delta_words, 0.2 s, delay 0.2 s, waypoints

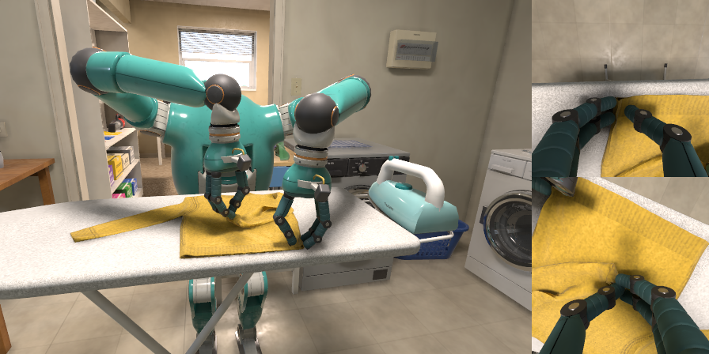R -71 240 577, 5 100 1, -79 4 -61, 0, tips 0 -3 144, 12 2 146, -12 5 147. L 70 269 517, -7 100 -2, -98 -7 -16, 11, tips 0 14 145, 12 -13 146, -12 -14 146. Camera 1165, 1 28 96, 100 -2 0

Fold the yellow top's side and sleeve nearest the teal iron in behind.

R right 0 tipaway 0t500524484i500481489m500477487 L left 6 down 1 near 1 tipaway 0 close 11t500491501i500508501m500507501
